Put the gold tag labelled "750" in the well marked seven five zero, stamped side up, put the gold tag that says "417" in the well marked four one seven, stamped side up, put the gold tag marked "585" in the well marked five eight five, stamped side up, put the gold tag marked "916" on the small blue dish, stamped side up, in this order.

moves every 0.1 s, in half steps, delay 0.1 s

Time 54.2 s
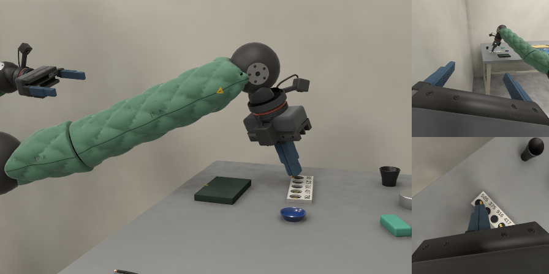C512 R543561460536592516568486428000e403549453 L413524551591507460459526412110e243558556

R513504513e517490501
R508504509e512494497
R502502503
R499500503
R498500501
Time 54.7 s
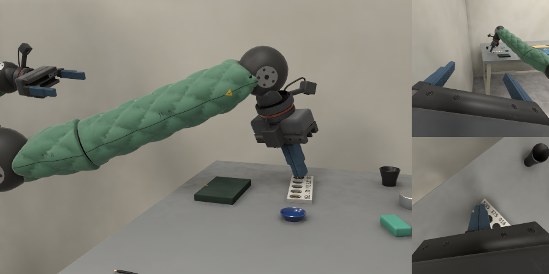C512 R545563462536592517568487428000e404548453 L413524551591507460459526412110e243558556

R498502501
hold
hold
hold
R499498498
hold
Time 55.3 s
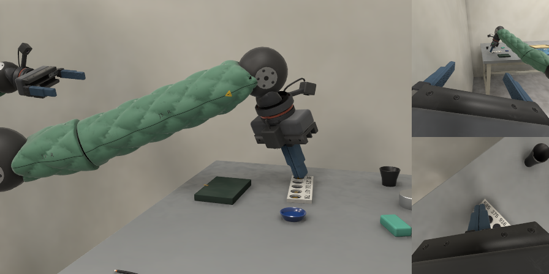C512 R545563463536592517568486428000e404548454 L413524551591507460459526412110e243558556

R501498497
R501498497
R502498496
hold
hold
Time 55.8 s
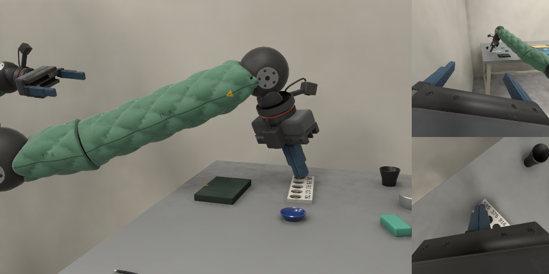C512 R546563462536592517568487428000e405548453 L413524551591507460459526412110e243558556

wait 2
R499496498
R501496497
hold
R501498497
hold
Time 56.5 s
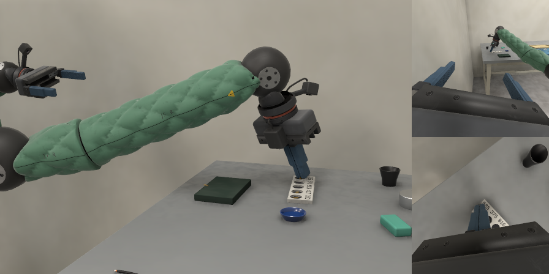C512 R546563462536592517568487428000e405547453 L413524551591507460459526412110e243558556

hold
hold
R499496498
hold
R501494497
hold
